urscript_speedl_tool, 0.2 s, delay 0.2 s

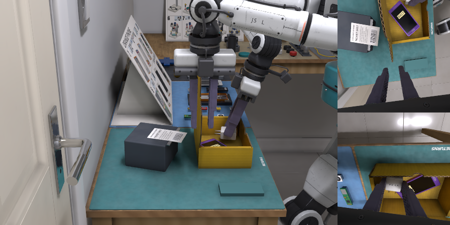R 171 529 1128, -32 95 5, -16 0 -99, 39. L 76 412 914, 0 100 0, 100 0 1, 26. Base. Camera 1355, 0 39 92, 100 0 0

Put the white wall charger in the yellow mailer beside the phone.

speedl(in_tool([0.001, 0.001, 0.007, 0.00, 0.00, 0.00]), a=5) # right
rq_move(158) # right
speedl(in_tool([0.000, 0.000, 0.000, 0.00, 0.00, 0.00]), a=5) # left
rq_move(203) # left
set_base([0.000, 0.000, 0.00])
